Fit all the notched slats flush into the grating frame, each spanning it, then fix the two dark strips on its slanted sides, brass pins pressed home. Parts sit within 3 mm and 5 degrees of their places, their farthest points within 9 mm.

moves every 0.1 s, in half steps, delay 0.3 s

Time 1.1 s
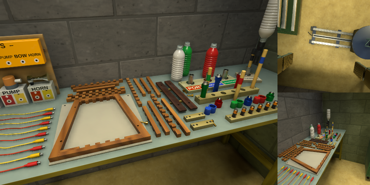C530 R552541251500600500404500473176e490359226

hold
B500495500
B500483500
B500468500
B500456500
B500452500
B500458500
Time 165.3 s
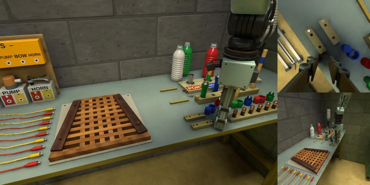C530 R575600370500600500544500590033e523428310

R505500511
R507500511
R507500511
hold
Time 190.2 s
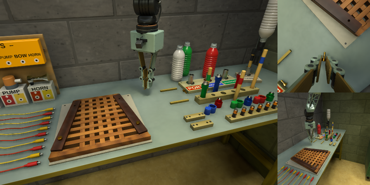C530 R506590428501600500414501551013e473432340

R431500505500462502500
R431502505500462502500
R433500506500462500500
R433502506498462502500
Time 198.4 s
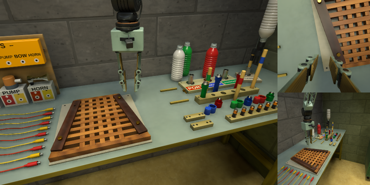C530 R494585414500600499401500511037e470418335

R580500524502536498500
R578500522502536498500
R578500524502536496500
R578502524502536496500
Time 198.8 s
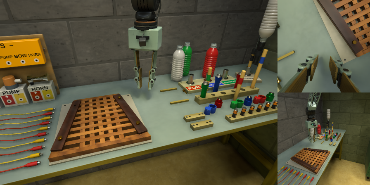C530 R509585418499600499406500535037e477424335

R580502524502536498500
R580502522502536498500
R580502522502536498500
R576502524502536498500
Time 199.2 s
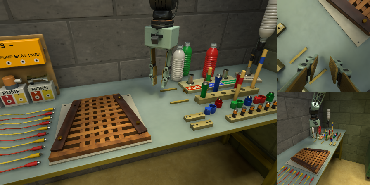C530 R527585424500600499421500561037e488436336

R578506524502536496500
R572522521502536496500
R562536520502536498500
R543546514502530498500
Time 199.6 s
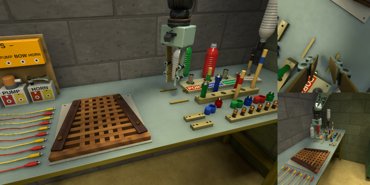C530 R544585429499600499440500580037e497450336

R521544507502522496500
R505530505502512496500
R499520504
hold
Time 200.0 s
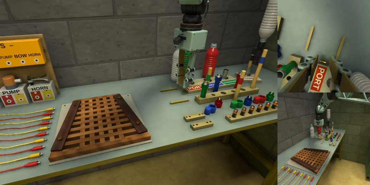C530 R556592432499600499461500592037e502466337

hold
hold
R500502500
R502504502
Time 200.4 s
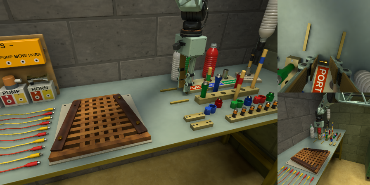C530 R556596433500600500464500593037e502467337

R504506502
R502510500
R500512500
R500512500
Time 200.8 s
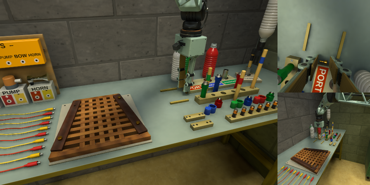C530 R556596433500600500464500593037e502468337

R500512500
R500512500
R500512500
R500510500
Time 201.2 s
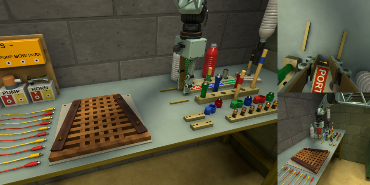C530 R556598433500600500464500593037e502470337

hold
R500502500
hold
hold
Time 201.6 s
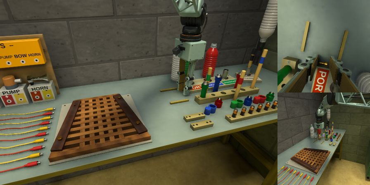C530 R556601433500600500464500593037e502471337

R500500502500500500488
hold
hold
hold
hold
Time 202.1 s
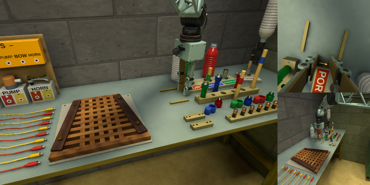C530 R556601433500600500464500593030e502471338

R500500500500500500495
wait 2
R489498493
R475498487
R464498481
R460498479
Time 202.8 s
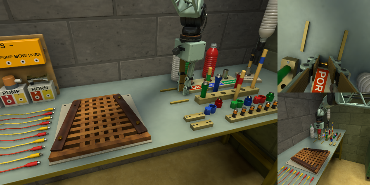C530 R555601432500600500464500593029e502470337

R466498482
R475498487
R487502492
R494502497498500502513
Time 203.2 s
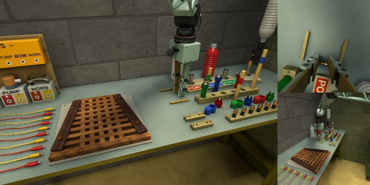C530 R548601429501600501464500593029e499460337

hold
hold
hold
hold
